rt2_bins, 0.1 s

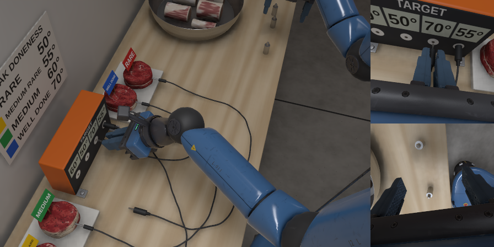R 371 -513 102, 9 -7 -99, -99 -15 -8, 94. L 622 46 58, 80 9 -59, 12 -99 0, 11. Base. Camera 259 463 848, 23 -54 -81, -92 -40 1

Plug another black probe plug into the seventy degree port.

0 128 128 128 128 128 128 0 132 129 128 128 128 128 255 128 128 128
